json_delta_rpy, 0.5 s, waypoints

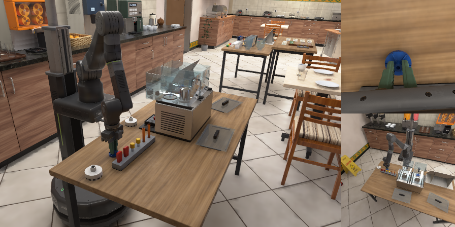R 410 -266 27, 0 1 -100, 0 100 1, 14. Base. Camera 1081 -1108 714, -37 83 -42, 90 42 4

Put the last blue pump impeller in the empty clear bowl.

{"arm": {"position": {"x": 11.7, "y": 36.3, "z": 163.3}, "rotation": {"roll": 0.0, "pitch": -0.1, "yaw": 0.0}, "grip": 0.00}, "base": {"forward": 0.0, "left": 0.1, "turn_left": 0.0}}
